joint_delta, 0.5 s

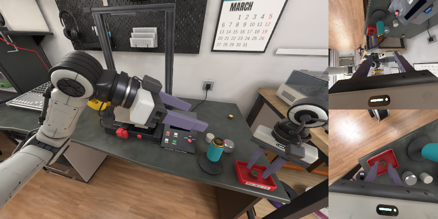R joints 102 55 -103 106 -84 85 -95, 450 -270 788, 0 0 -100, 58 82 1, 36. L joints 61 34 -31 132 76 -79 18, 411 -2 1020, 40 -78 -48, 89 45 0, 80. Torso joints 212. Base. Camera 157 20 1200, 81 19 -55, 22 -97 0

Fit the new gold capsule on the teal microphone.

R609477570446602645485500 B500500500
